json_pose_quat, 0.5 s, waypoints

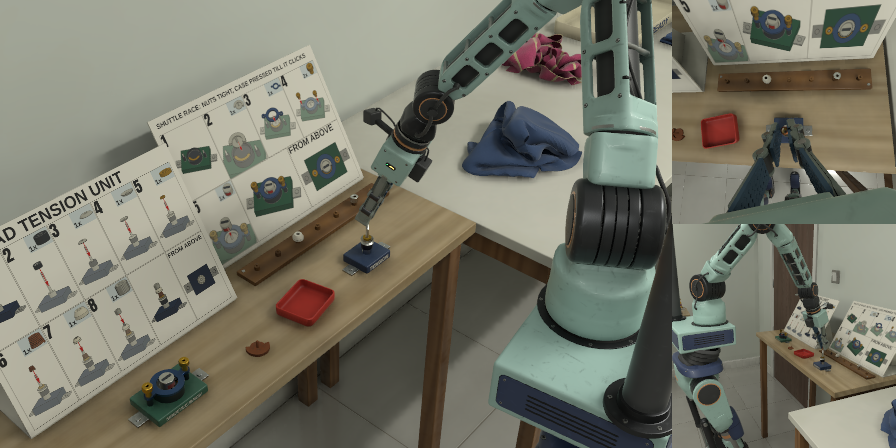R 497 -175 112, 39 5 -92, 13 -99 0, 12. Base. Camera -171 921 1035, 45 -67 -60, -83 -56 0
{"arm": {"position": [0.497, -0.175, 0.112], "rotation": [0.015, -0.978, -0.064, -0.200], "gripper": 0.012}, "base": [0.000, 0.000, 0.000]}

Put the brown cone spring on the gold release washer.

{"arm": {"position": [0.495, -0.175, 0.104], "gripper": 0.000}}
